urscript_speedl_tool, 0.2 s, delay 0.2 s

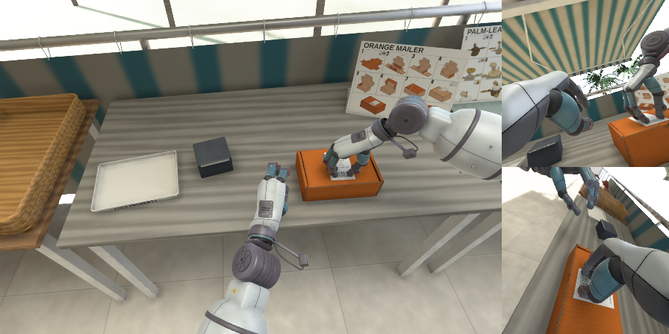R 256 709 542, 0 100 0, -99 0 14, 25, tips 21 35 153, 30 81 154, 6 81 154. L 63 637 457, 30 52 80, 8 82 -56, 25, tips 21 -35 153, 30 -81 155, 6 -81 154. Base. Camera 1590, -3 78 63, 100 4 0

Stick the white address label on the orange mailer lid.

speedl(in_tool([-0.023, -0.143, -0.082, 0.00, 0.00, 0.00]), a=5) # right
rq_move(202) # right
set_thumb([0.000, 0.000, 0.000]) # right
set_index([0.000, 0.000, 0.000]) # right
set_middle([0.000, 0.000, 0.000]) # right
speedl(in_tool([0.000, 0.000, 0.000, 0.00, 0.00, 0.00]), a=5) # left
rq_move(202) # left
set_thumb([0.000, 0.000, 0.000]) # left
set_index([0.000, 0.000, 0.000]) # left
set_middle([0.000, 0.000, 0.000]) # left
set_base([0.000, 0.000, 0.00])
